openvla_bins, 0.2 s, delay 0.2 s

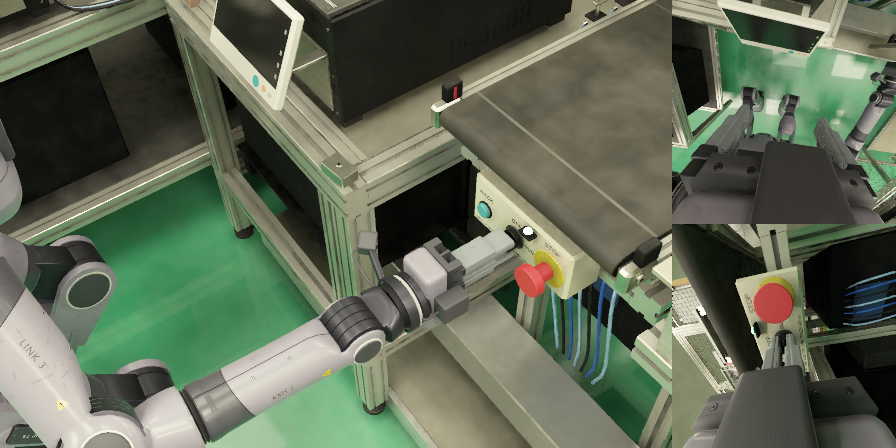R 195 27 958, 85 -45 28, 9 65 76, 9. L -205 -329 913, 9 65 75, 53 61 -59, 94. Camera 1506, -9 -65 -75

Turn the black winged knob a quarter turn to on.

124 130 127 128 128 128 81 128 128 128 128 128 128 255
